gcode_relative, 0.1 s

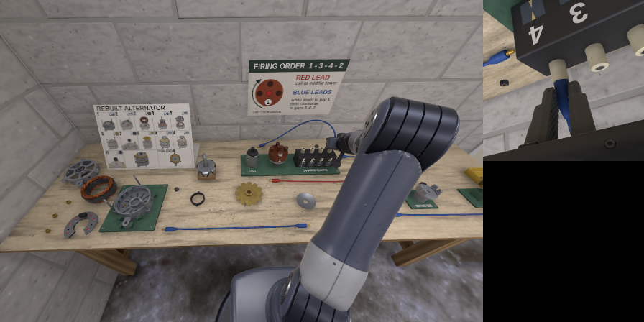R 621 -287 123, 70 -15 -69, 21 98 0, 13. Base. Head -2 46. Camera 22 149 663, 69 -3 -72, -4 -100 0

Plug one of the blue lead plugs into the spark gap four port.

G91 G1 X0.0 Y0.0 Z0.0 A0.0 B0.0 C0.0 S0.0
